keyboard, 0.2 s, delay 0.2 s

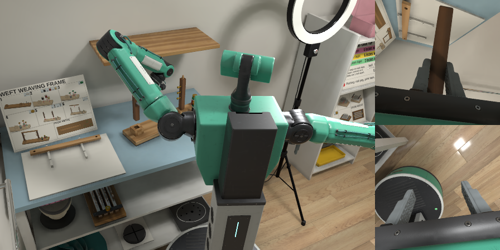R 581 1145 1413, 0 100 0, 100 0 -9, 76. L -198 905 1451, -61 62 -50, 64 0 -77, 23. Base. Camera 1151, 3 58 81, 100 -5 0

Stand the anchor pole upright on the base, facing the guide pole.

L> a1 f21 w9 x23
